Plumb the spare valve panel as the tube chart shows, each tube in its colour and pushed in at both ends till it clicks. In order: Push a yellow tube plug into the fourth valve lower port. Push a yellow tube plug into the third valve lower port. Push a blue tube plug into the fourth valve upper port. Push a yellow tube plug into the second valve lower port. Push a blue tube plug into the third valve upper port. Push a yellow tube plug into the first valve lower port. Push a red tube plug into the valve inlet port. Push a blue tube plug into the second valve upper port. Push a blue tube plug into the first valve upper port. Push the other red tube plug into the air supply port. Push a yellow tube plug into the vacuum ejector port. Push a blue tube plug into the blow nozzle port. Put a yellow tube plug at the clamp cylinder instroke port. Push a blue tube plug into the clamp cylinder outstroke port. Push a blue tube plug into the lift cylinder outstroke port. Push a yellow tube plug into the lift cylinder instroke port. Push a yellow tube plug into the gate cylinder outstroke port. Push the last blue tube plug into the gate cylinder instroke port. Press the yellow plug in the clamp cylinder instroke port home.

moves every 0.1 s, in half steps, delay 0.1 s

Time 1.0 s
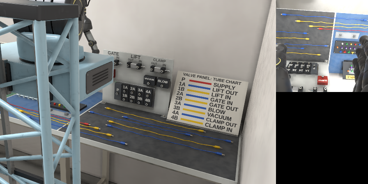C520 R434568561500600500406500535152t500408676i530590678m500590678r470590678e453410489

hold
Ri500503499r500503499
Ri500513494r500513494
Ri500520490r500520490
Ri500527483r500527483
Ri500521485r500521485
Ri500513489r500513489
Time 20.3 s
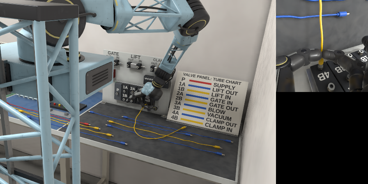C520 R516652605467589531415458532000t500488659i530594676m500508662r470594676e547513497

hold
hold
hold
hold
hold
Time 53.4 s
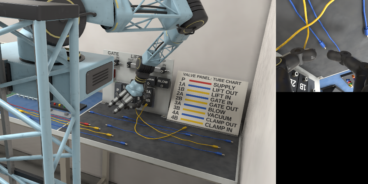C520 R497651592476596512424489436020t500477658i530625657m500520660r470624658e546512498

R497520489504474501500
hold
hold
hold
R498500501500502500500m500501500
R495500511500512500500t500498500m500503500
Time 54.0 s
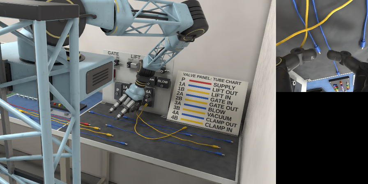C520 R496655591474596511435490425020t500477658i530625657m500520660r470624658e547518496

R492504523500522500500
R493512527500526500500
R494524523499522498500
R497534514500514498500t500499500e486518513
R497540503
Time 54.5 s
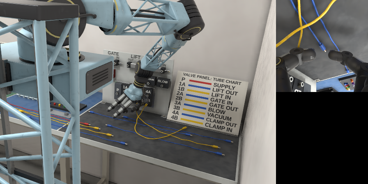C520 R495657595476596514424490436024t500475658i530625657m500523660r470624658e544518501

R500542498t500499500
R502540500t500499500
R500536500
R500526500t500499500
R500512500500500500500t500499500
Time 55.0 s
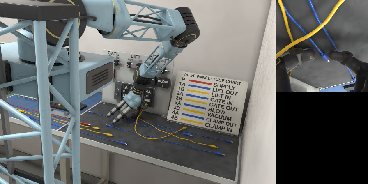C520 R494667596476596515422491438025t500475658i530625657m500523660r470624658e542525502

hold
Rt500498502
Rt500497503
hold
Rt500499503m500498500r500501499
R499506498t500503502m500495500
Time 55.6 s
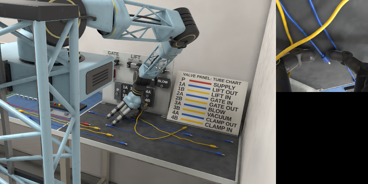C520 R495668596477596516422492438024t500475656i530625657m500523660r470624658e541525503

R499504498m500495500
R499504498t500503501m500495499
Rt500503501m500494500
Rt500503501m500495500
Rt500503501m500495500
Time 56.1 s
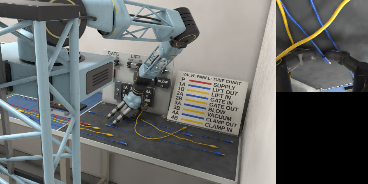C520 R495668596477596516422492438015t500478657i530625657m500517660r470623658e541525503

Rt500504501m500495500
Rt500504500m500495500
Rt500504500m500495500
Rt500504500m500495500
Rt500504501m500494500
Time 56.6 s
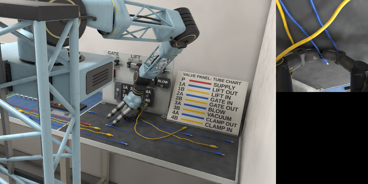C520 R495668596477596515422491438004t500482657i530625657m500509660r470623658e541525503

Rt500504501m500495500
Rt500505500m500496499
Rt500505500
Rt500503499m500494497r500501499
Rt500508495i500497503m500485490r500498501
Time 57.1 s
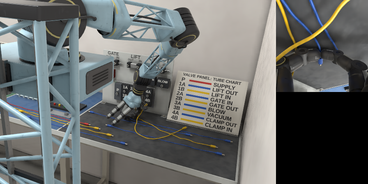C520 R495667596477596515422491438000t500485658i530625657m500506661r470623658e541525503

Rt500513492i500493506m500477484r500495504
Rt500515490i500491508m500475481r500492506
Rt500515491i500492506r500494505
Ri500492506r500496503
Ri500494505m500475482r500498501
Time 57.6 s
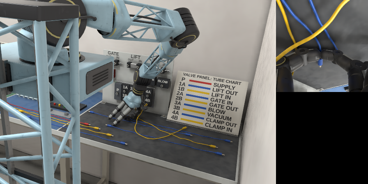C520 R495668596477596515422491438000t500485658i530616665m500505661r470611668e541526503

R499504498i500495504
R500496500r500498501
R499488498r500495503
R497474495t500516490i500495503m500475481r500494503
R495460488t500515491m500477483r500495503
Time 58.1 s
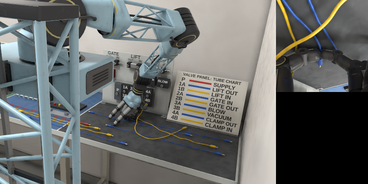C520 R494667596476596515422490438000t500485658i530611668m500505661r470607670e542525502

R494448484t500511494i500496502m500482488r500494503e516456485
R492446482t500508496i500493504m500487492r500494503
R495464486i500493504r500496502
Rr500497501
Rt500510494m500484489
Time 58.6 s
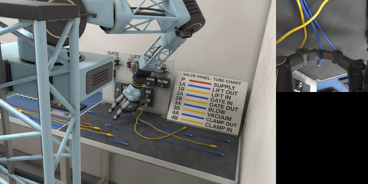C520 R493655592477596516422491438000t500485659i530602673m500505662r470598675e544514500

Rt500508495i500498501m500486491r500498501
Rr500498501
hold
hold
Ri500499500
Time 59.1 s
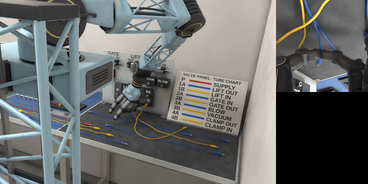C520 R493656592476596515422491438000t500485659i530599675m500505662r470595676e545515500

hold
Ri500499500
R497498497i500497501
R483490484500506502500
R465478467498514501500
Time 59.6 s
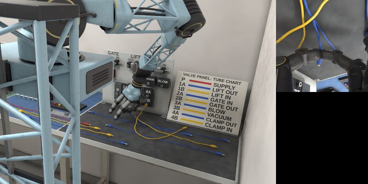C520 R493656592476596515422491438000t500485659i530597675m500505662r470595677e545515500

R445466447498522501500t500509494m500485490
R429460435498526501500t500511493m500482488e470402522
R430460433497526503500t500513492m500480486
R438464442497522503500t500514491m500478484
R447468448497522503500t500516490m500476482e451418525
